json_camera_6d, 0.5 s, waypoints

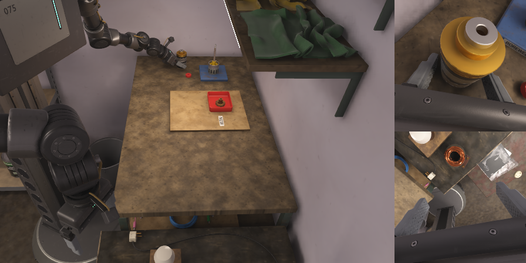R -234 218 700, -4 73 68, -42 61 -68, 110. L -92 -393 1760, 67 25 70, 44 62 -65, 69. Base. Camera 929, 4 -73 -68
{"right": {"position": [-0.234, 0.218, 0.700], "rotation": [0.909, 0.310, -0.280, -0.416, 0.607, -0.677], "gripper": 0.110}, "left": {"position": [-0.092, -0.393, 1.760], "rotation": [0.596, -0.742, -0.307, 0.442, 0.623, -0.646], "gripper": 0.069}, "base": [0.000, 0.000, 0.000]}

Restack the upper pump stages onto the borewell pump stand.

{"right": {"position": [-0.234, 0.218, 0.700], "rotation": [0.909, 0.310, -0.280, -0.416, 0.607, -0.677], "gripper": 0.110}, "left": {"position": [-0.092, -0.393, 1.759], "rotation": [0.597, -0.742, -0.306, 0.443, 0.622, -0.646], "gripper": 0.025}, "base": [0.000, 0.000, 0.001]}
